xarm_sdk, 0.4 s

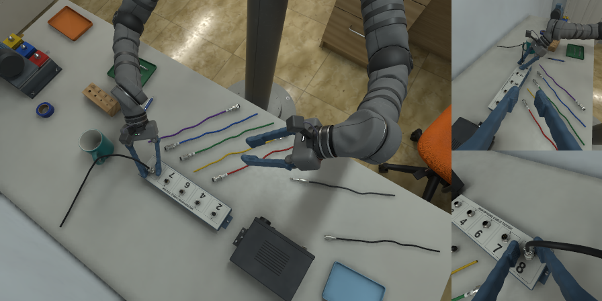R 688 -279 62, 66 21 -72, 31 -95 1, 27. L 652 30 292, 2 -80 -60, -99 8 -14, 30. Camera 869 39 897, -32 -11 -94, -18 98 -5
right.set_servo_cartesian([688.5, -279.5, 61.7, 179.4, -44.1, 18.5])
right.set_gripper_position(184)
left.set_servo_cartesian([651.8, 29.8, 292.4, -167.0, -52.3, -105.1])
left.set_gripper_position(208)

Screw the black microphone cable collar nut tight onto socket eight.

right.set_servo_cartesian([685.9, -283.6, 63.5, 180.2, -45.1, 41.5])
right.set_gripper_position(186)
left.set_servo_cartesian([651.8, 29.3, 292.3, -167.1, -52.2, -105.1])
